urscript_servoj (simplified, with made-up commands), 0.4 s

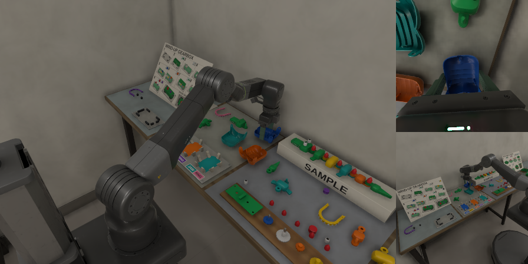R joints -14 75 30 0 75 -91, 793 110 30, -1 0 -100, 97 25 -1, 76. Torso joints 442. Base. Camera -70 -513 815, 47 64 -61, 80 -61 -1
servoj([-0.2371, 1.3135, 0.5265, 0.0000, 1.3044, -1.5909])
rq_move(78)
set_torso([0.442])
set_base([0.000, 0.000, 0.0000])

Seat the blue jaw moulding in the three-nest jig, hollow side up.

servoj([-0.2841, 1.1436, 0.6675, -0.0001, 1.3302, -1.4016])
rq_move(92)
